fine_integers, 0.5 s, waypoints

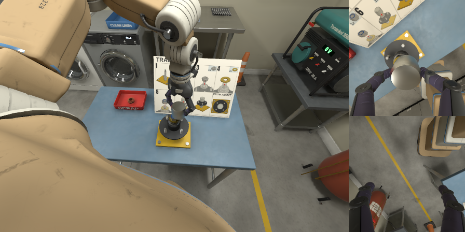R 298 -434 335, 0 0 -100, 0 100 0, 126, tips 0 -74 146, 0 74 147. L 356 221 216, 1 0 -100, -6 -100 0, 50, tips 0 32 145, 0 -35 146. Base. Head 36 54. Camera 74 42 629, 48 34 -81, 58 -81 0
29814,-43418,33493,3,-31391,-54,12610,0,-7438,14612,0,7363,14674,35580,22135,21634,31360,-930,111,4965,0,3172,14505,0,-3453,14605,0,0,0,6215,9428

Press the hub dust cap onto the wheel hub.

29801,-43407,33498,4,-31405,-34,12610,0,-7436,14613,0,7361,14675,34865,24183,20258,31376,-941,-20,3559,0,-878,12625,0,2349,11306,31,-22,-6,6183,9424
